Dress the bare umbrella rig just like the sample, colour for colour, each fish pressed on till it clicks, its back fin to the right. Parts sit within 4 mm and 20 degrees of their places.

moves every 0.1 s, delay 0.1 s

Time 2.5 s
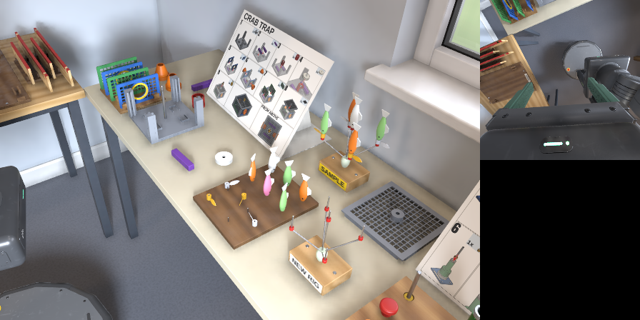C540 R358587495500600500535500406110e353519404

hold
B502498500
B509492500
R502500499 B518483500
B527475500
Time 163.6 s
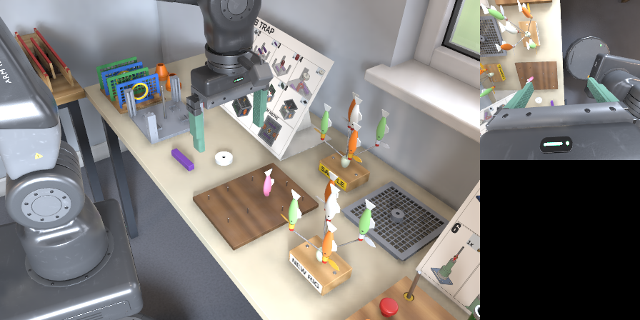C540 R496612399500600500419500441110e412519383

hold
hold
hold
hold
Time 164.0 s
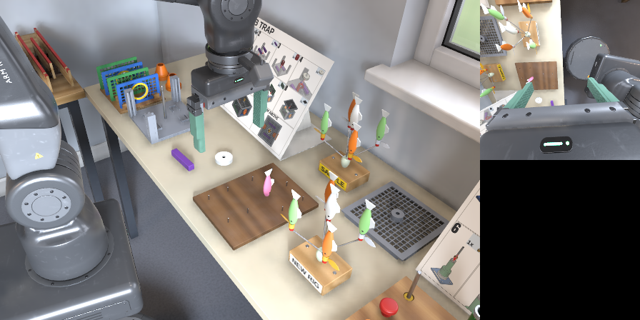C540 R497612399500600500419500441110e412519383

hold
hold
hold
hold
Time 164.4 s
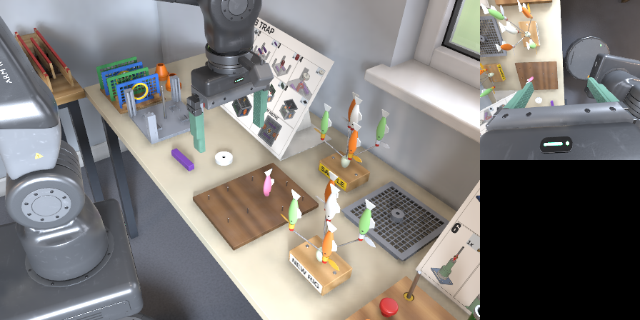C540 R497612399500600500419500441110e412519383

done
